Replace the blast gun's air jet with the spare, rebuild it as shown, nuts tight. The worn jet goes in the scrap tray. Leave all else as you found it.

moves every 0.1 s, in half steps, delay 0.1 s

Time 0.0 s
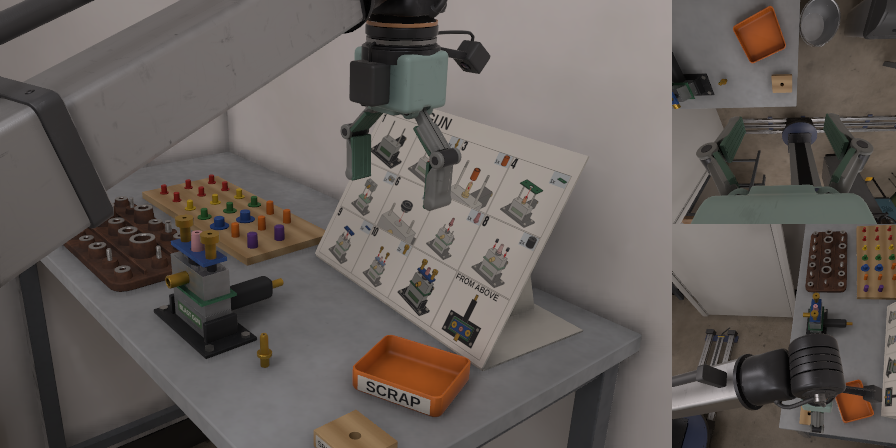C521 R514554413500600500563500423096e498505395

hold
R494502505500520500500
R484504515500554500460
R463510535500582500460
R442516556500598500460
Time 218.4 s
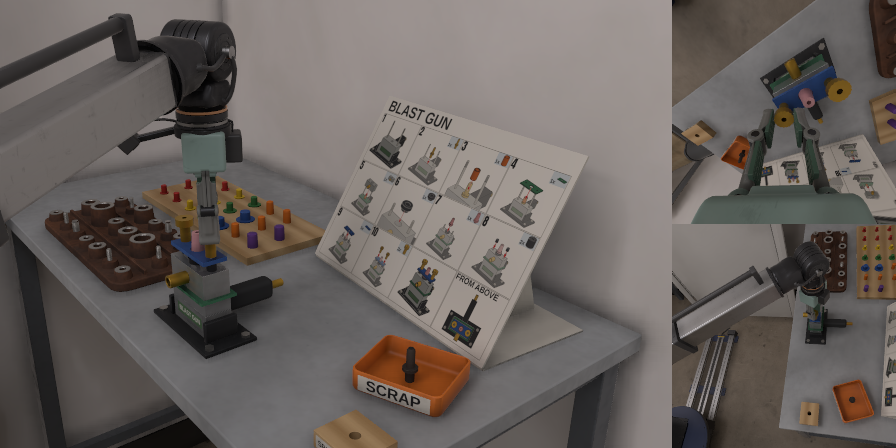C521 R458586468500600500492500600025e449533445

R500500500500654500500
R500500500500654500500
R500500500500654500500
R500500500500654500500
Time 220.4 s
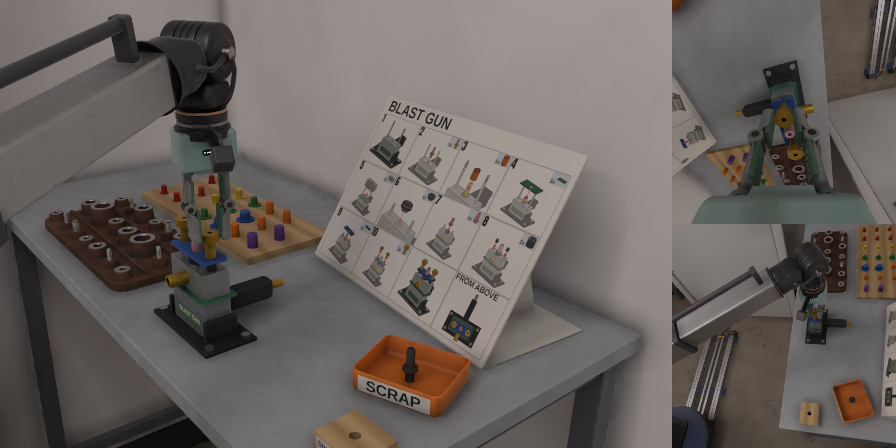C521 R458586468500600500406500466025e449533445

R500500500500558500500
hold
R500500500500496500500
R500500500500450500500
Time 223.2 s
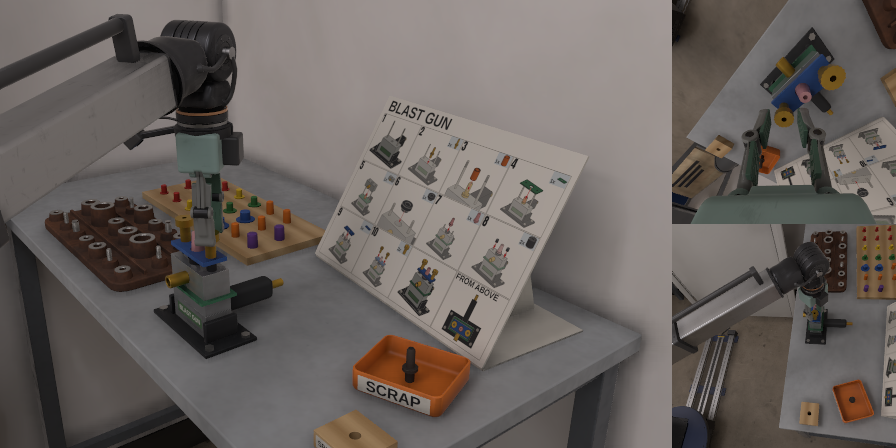C521 R458586468500600500496500600035e449533445

R500500500500444500500
hold
hold
hold
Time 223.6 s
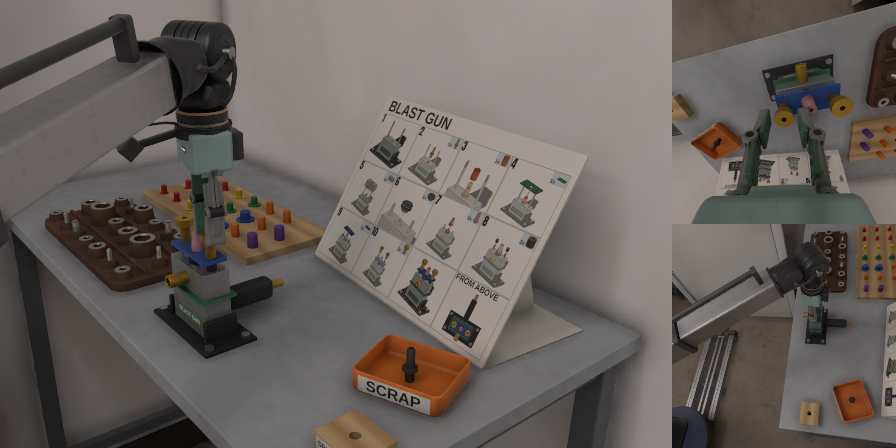C521 R458586468500600500452500588035e449533445

hold
R500500500500500500465
hold
hold
hold
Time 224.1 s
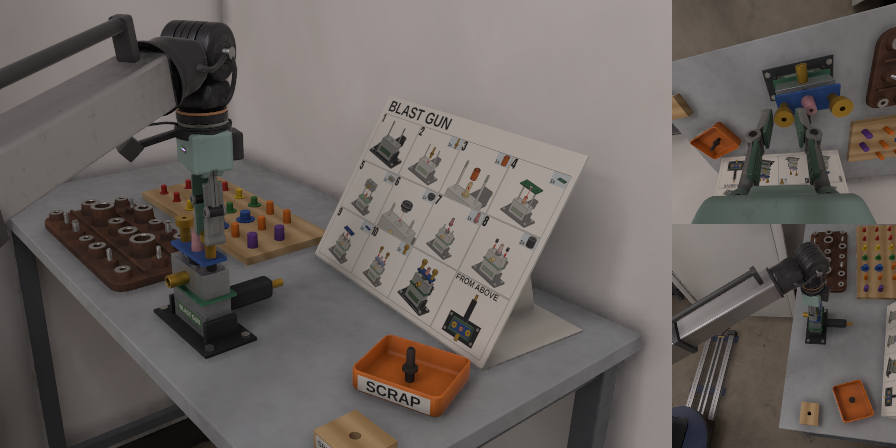C521 R458586468500600500452500588025e449533445

hold
hold
R500500500500526500500
R500500500500574500500
R500500500500618500500
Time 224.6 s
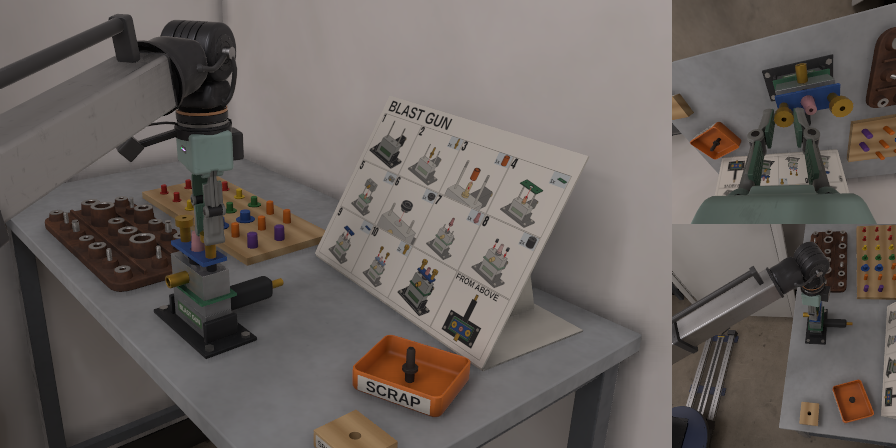C521 R458586468500600500454500589025e449533445

R500500500500644500500
R500500500500652500500
R500500500500654500500
R500500500500654500500
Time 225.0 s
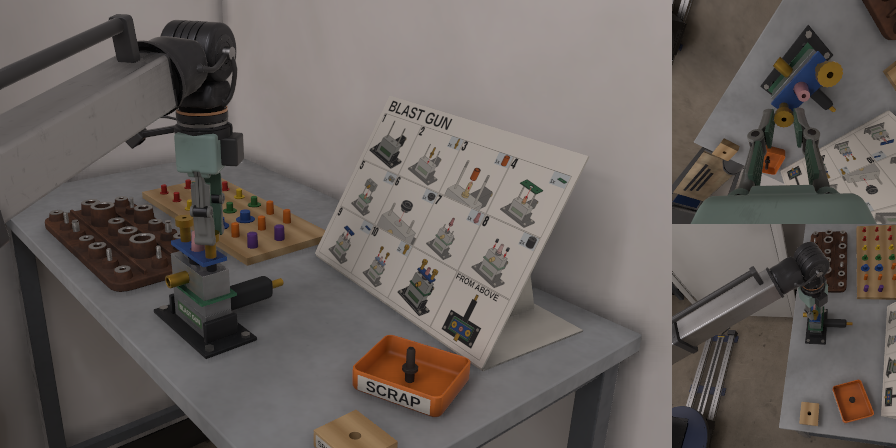C521 R458586468500600500525500597025e449533445

R500500500500654500500
R500500500500654500500
R500500500500654500500
R500500500500654500500
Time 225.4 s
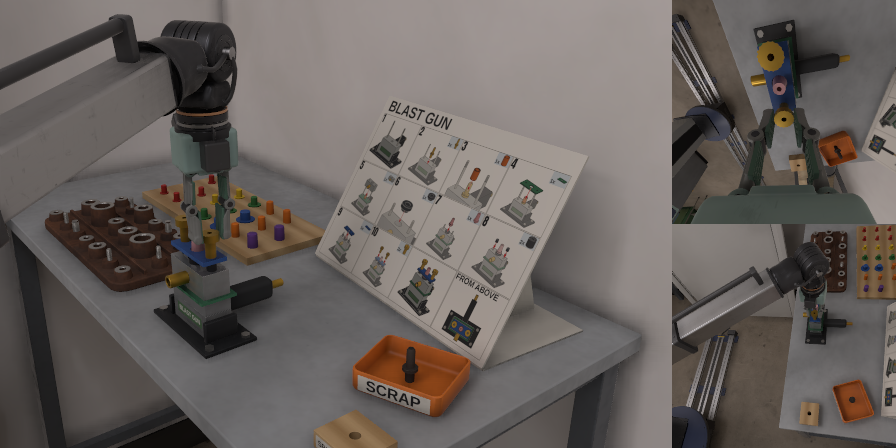C521 R458586468500600500591500542025e449533445

R500500500500654500500
R500500500500654500500
R500500500500654500500
R500500500500654500500
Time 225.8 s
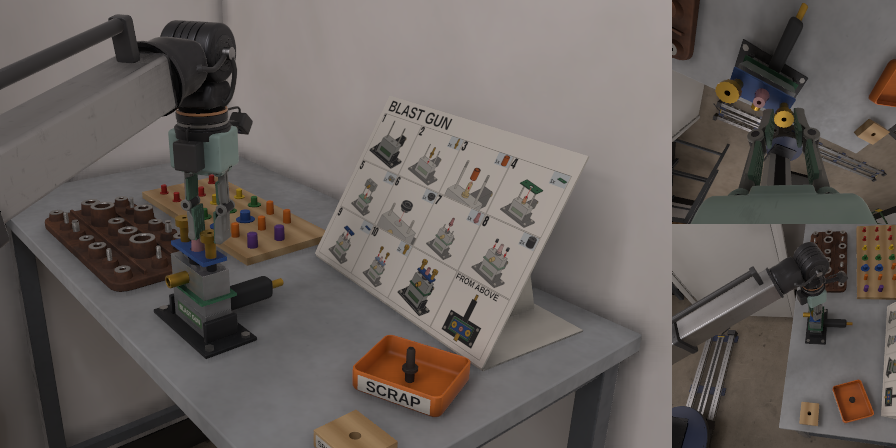C521 R458586468500600500590500456025e449533445

R500500500500654500500
R500500500500654500500
R500500500500654500500
R500500500500654500500
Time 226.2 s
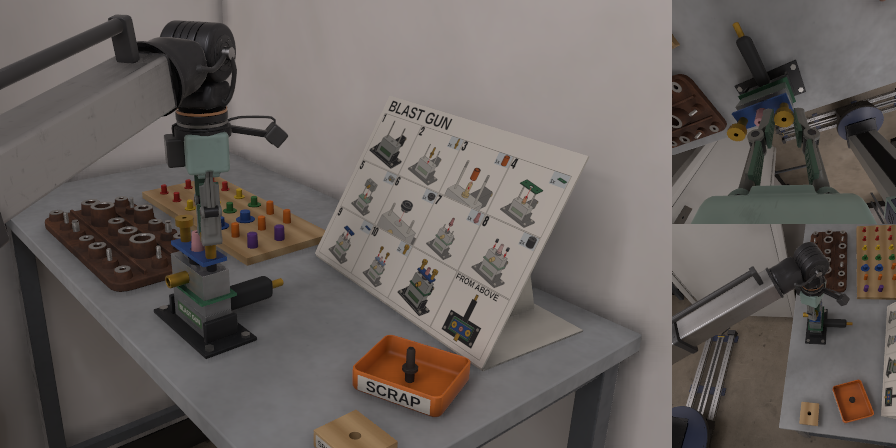C521 R458586468500600500522500402025e449533445

R500500500500656500500
R500500500500656500500
R500500500500654500500
R500500500500654500500
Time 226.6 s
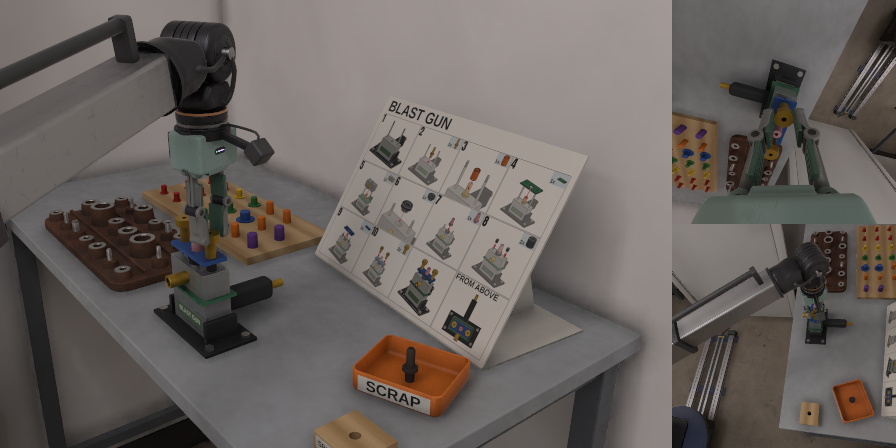C521 R458586468500600500438500422025e449533445

R500500500500654500500
R500500500500628500510
R500500500500580500500
R500500500500536500500
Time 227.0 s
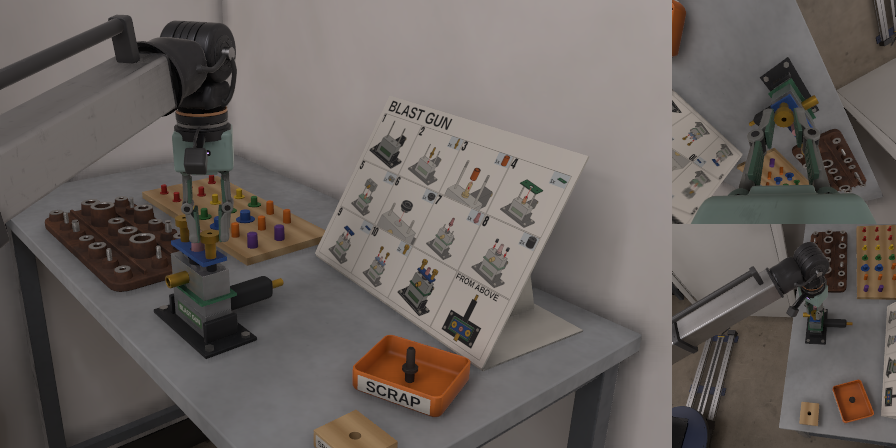C521 R458586468500600500400500496025e449533445

hold
R500500500500476500500
R500500500500426500500
R500500500500380500500
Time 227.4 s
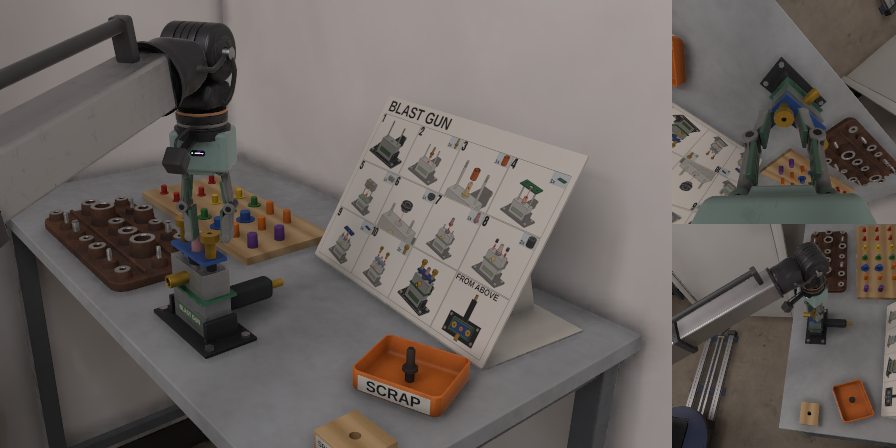C521 R458586468500600500400500510035e449533445

R500500500500356500500
R500500500500348500500
R500500500500346500500
R500500500500346500500
